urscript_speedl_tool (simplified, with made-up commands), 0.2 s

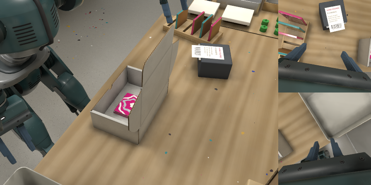R -271 517 321, 21 95 -21, -70 0 -71, 36. L 140 486 892, 31 93 -22, -56 -1 -83, 109. Base. Camera 660, 0 71 70, 100 0 0

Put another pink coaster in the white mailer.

right: speedl(in_tool([0.000, 0.000, 0.000, 0.00, 0.00, 0.00]), a=5)
right: rq_move(171)
left: speedl(in_tool([0.042, -0.284, 0.007, -0.05, 0.16, 0.11]), a=5)
left: rq_move(3)
set_base([0.000, 0.000, 0.00])
